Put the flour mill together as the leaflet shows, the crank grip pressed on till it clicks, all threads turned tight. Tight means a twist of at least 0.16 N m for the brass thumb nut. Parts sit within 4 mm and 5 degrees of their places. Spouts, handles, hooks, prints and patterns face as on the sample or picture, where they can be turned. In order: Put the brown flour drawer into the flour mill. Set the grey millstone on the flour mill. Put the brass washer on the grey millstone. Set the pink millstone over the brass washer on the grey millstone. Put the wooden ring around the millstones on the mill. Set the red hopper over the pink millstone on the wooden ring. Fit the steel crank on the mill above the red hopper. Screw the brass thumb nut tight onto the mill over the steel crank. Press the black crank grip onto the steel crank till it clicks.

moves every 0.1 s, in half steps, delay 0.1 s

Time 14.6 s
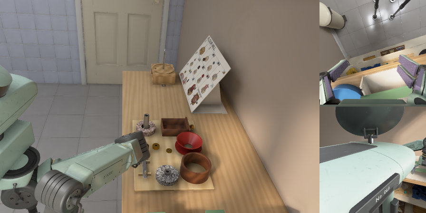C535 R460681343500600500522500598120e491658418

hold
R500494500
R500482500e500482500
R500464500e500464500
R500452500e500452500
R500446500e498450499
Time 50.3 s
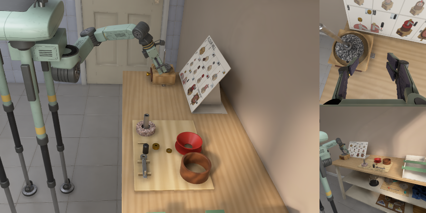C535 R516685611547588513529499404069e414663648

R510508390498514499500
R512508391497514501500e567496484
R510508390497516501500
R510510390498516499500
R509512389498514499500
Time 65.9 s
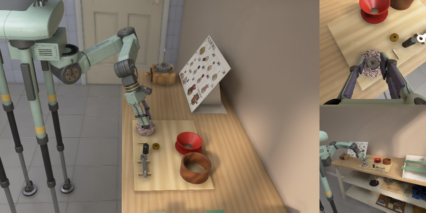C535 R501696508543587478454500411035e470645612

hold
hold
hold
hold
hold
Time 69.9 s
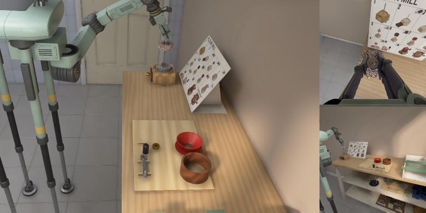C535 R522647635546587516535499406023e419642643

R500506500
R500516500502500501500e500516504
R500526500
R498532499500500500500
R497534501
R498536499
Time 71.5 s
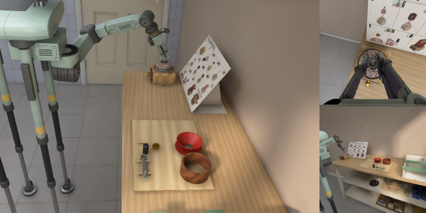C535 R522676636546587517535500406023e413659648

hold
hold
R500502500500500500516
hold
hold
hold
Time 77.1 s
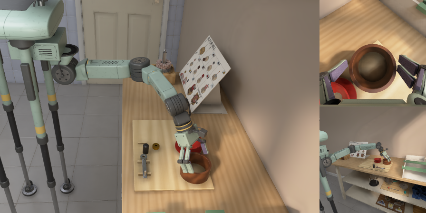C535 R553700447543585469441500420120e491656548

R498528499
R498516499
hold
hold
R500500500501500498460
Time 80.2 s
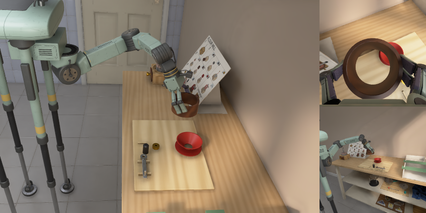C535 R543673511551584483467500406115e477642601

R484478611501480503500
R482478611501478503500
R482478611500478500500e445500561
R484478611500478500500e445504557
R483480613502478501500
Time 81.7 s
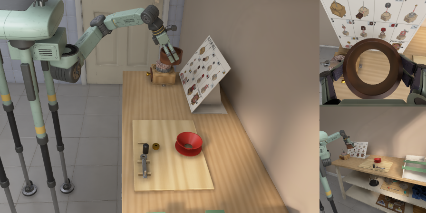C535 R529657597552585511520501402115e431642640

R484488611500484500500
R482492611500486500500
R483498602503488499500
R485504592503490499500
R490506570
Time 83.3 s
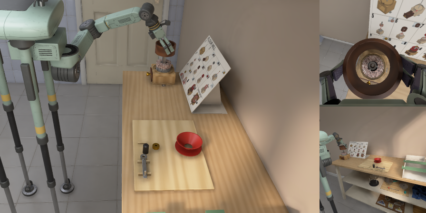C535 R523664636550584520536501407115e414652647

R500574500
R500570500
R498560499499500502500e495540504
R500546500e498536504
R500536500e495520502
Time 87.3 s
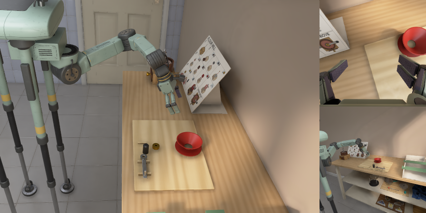C535 R537687527548587493479504402120e471647612

R531518394495522497500
R529518393495522497500
R529516393495520497500
R528516400496518498500
R526514412496514498500
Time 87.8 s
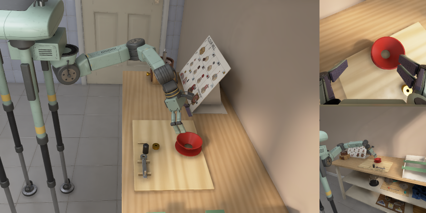C535 R545692495547586480459501409120e484651593

R519512433496510498500
R513508457
R508502481499502497500
hold
R502500501
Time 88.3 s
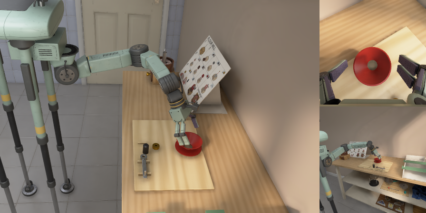C535 R549695482546585476454500411120e488654580

hold
R500502500
R499510502
R499522502
R501532503499500502500
R501534503
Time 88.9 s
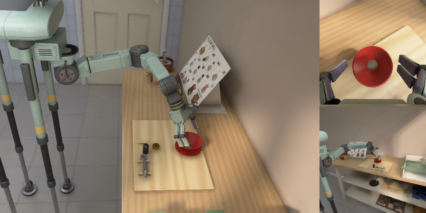C535 R549698482546585476454500411120e488655581

R499530502
R500522500
R500512500
R500504500
hold
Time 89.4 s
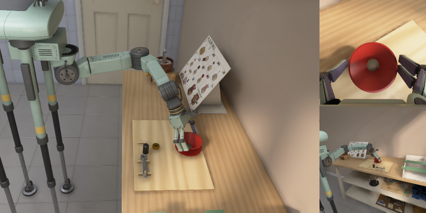C535 R549703482546585476454500411120e489658581

R500500500500500500486
hold
hold
hold
hold
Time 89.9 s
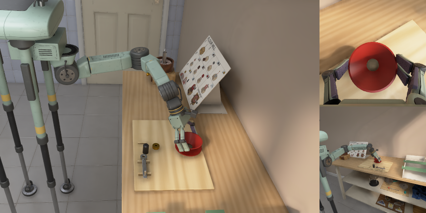C535 R549704482546585476454500411109e489658581

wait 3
R500484500
R499464502
R498440517
R493430539500496500500
R488436570500492500500e478474554
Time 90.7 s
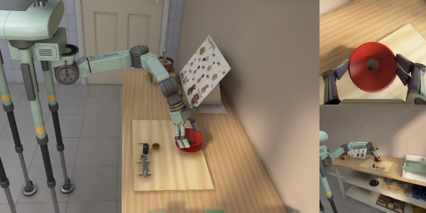C535 R549697483546585476454500411109e488655582

R485452594500490500500e471482573
R484464603500488500500e464488581
R482464606500486500500
R482464606502484501500
R482464606502484501500
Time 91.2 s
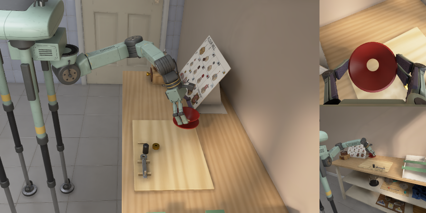C535 R545684507549585480462499407109e480650600

R483466604502482501500
R482466608500480500500
R482466608499480502500
R482466608501480503500
R483466609502478501500
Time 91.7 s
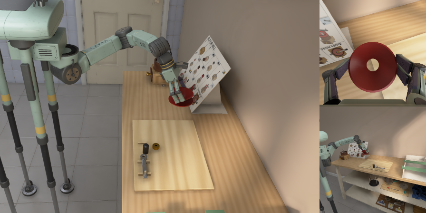C535 R541676532551585487476499403109e466646618

R483468604500478500500
R482470606500478500500e444500545
R482470606502480501500
R484470607502480501500
R483470609500478500500
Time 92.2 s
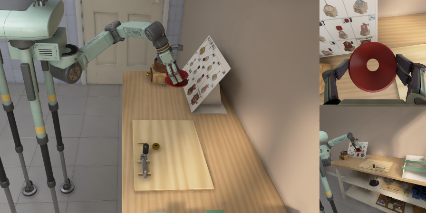C535 R536667560552585497495499400109e450644631

R482472606500478500500
R481472605500480500500
R481472610500480500500
R482474606500482500500
R482474606502482501500
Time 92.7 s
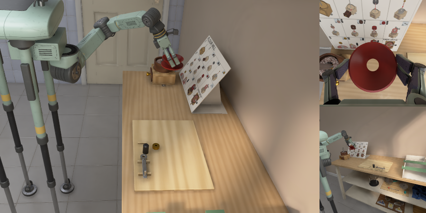C535 R531659589552585506514499401109e434644639

R482476606502484501500e460506515
R482480608500484500500e460510515
R482488608500486500500
R482494603502486501500
R485500589500490500500
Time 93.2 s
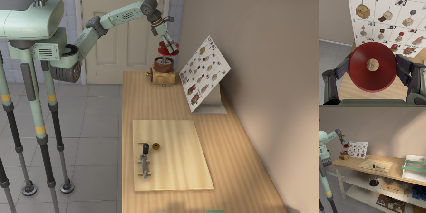C535 R525653620550585514529499404109e423645643

R489504569500492500500
R492506545
R496502520
hold
hold
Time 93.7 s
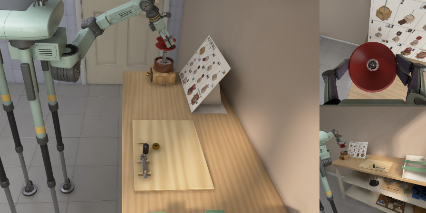C535 R523654636549586517535499406109e417647645

hold
R501514498
R501528498503500499500
R500546500
R498556499500500500500
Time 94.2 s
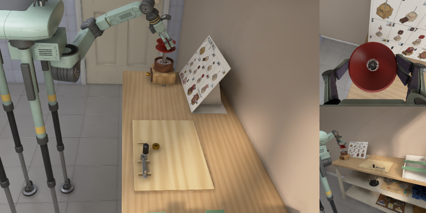C535 R523658636549585519535500406109e416649646

R500564500
R500562500
R500552500
R498536499
R498526499
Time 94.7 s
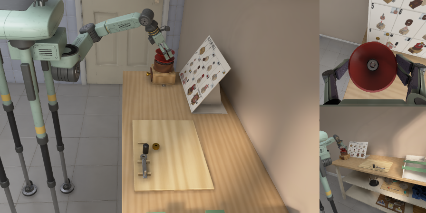C535 R523672636549585518535500406109e413657648

R500518500
hold
R500502500
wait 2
R500502500500500500511
hold
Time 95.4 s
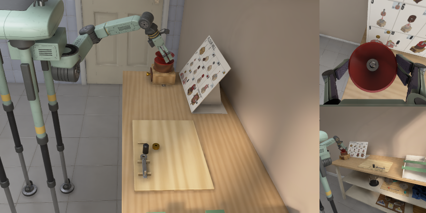C535 R523677636549585518535500406109e413660648

hold
hold
hold
hold
R494492499
R482482495
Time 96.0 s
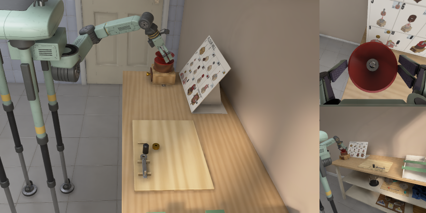C535 R523677636549585518535500406120e413660648

R467466485
R451448472
R449450446502504501460
R462472419501510503460e499482497
R477494398503516504460e520492497
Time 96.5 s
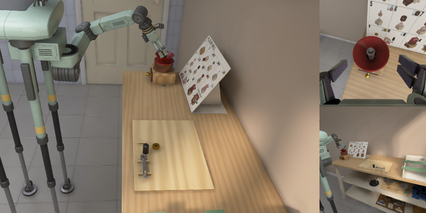C535 R513667629549585518534500406120e407655648

R488508385504524505460e532490494
R493516385506528506460
R494516386504530505460
R495516384504532505460
R496516387507534504460
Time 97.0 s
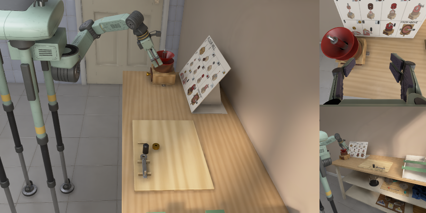C535 R510669601550586512514506401084e415652646

R494516386507536504460
R494516386507538504468
R495518384507538504500
R496518387508536502500e574490471
R494518386506534501500
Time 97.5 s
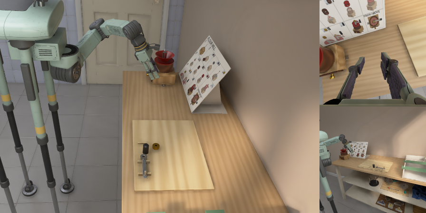C535 R508673571549587502481513403039e431647641

R494518386507532499500
R494518388505530498500
R494518391504526500500
R494518388504524502500
R494518386503522504500
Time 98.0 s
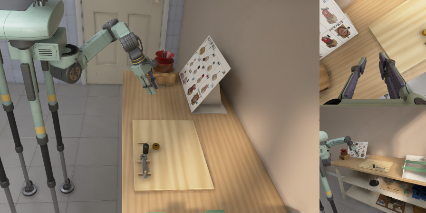C535 R507677544549587495457519412034e451642629

R494520391503522506500
R494520388502526513500e575498418
R493520390503530515500e572508416
R493518397504532518500
R494518404507534517500
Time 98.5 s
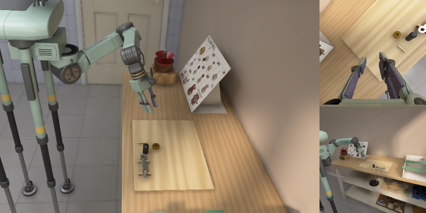C535 R506682514540591488437518424034e471638608

R495516411507534517500
R493516415508534515500
R494516418510532515500
R495516416510532515500
R496516414510532515500
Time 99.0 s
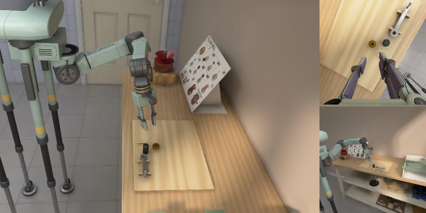C535 R504687487519597486414510451034e483641584

R494518409513534514500
R493518406514534512500
R494518404512530511500
R494518409511526508500
R495516420509520505500
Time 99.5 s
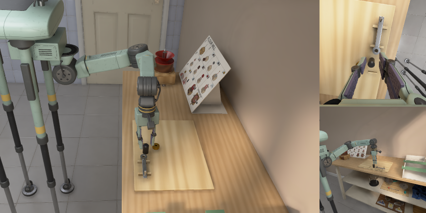C535 R502692465505600494403503477034e488644554

R497510442505512503500
R500506466502506501500
hold
hold
hold
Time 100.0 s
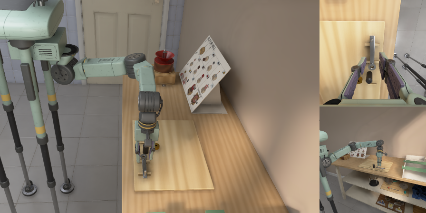C535 R502695449499600500400499490034e486646537

hold
R503512499
R504528497498502499500
R504542497
R501546498
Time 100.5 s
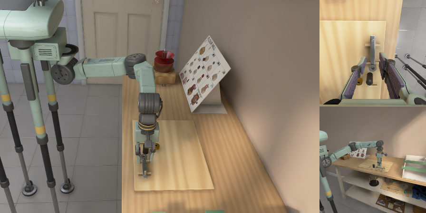C535 R502696449500600500400500490034e487647538

R500538500
R498526499
R500514500
hold
hold
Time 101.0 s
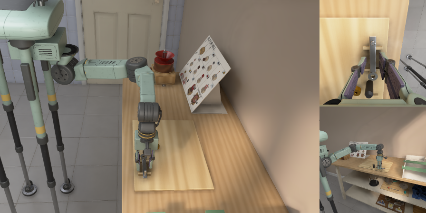C535 R502706449500600499400500491034e488652538

R500498500500500500466
hold
hold
hold
hold
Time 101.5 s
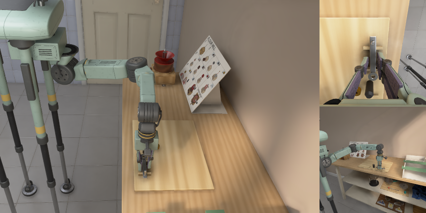C535 R502706449500600499400500491018e488651538

hold
hold
hold
hold
hold
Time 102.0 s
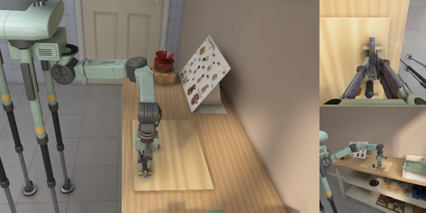C535 R502706449500600499400500491015e488651538

R500484500
R499464502
R500436509
R501418519
R507420547e498468538
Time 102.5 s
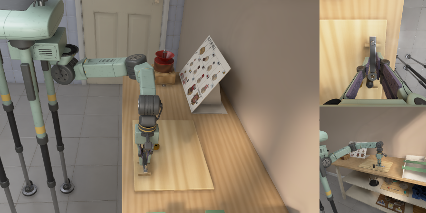C535 R502697450500600499400500491015e487648539

R509438577
R513456600
R514468607
R515474609502498501500
R515474609
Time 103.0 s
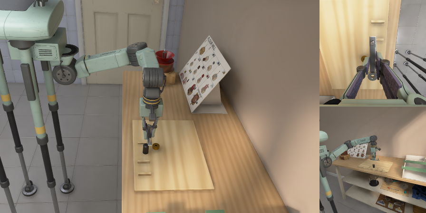C535 R505683472501600499400501491015e487641557

R515474609
R512476610
R512476610502498501500
R513476609
R515476609
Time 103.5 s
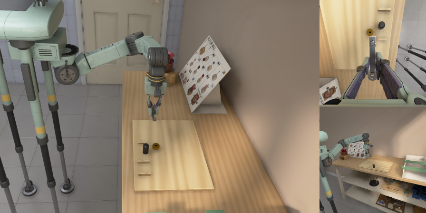C535 R508677498501600499401501490015e483639583

R515478609
R515478609500498500500e458492580
R514478607e448480577
R513478609
R513480609502498501500
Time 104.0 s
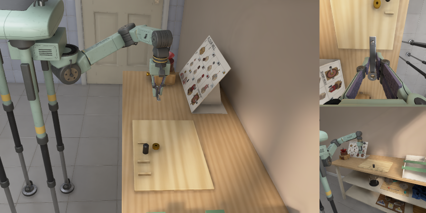C535 R512670530501600499401501488015e473637605

R514480607
R515478609e447490553
R515480609500498500500e438476549
R515480609
R514482607
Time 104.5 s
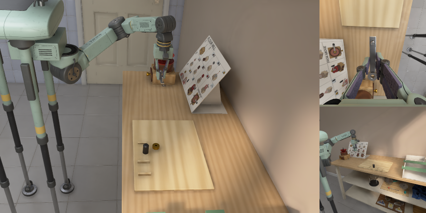C535 R515665556501600499401500487015e458635620

R515482609502498501500
R513482609e450482526
R513482609e450476521
R514482611501498498500
R514484607
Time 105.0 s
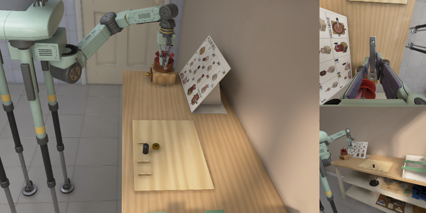C535 R519661585500600499401500486015e446633629

R515490609
R514494607
R514500602
R511506590
R508506565503498499500
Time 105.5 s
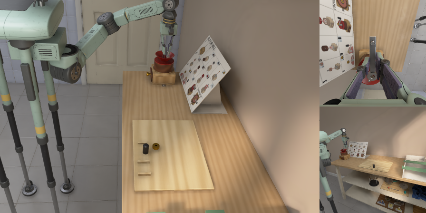C535 R522658614501600498401500485015e441635632

R506504544
R503502520
R502502505500500500500
hold
hold
hold
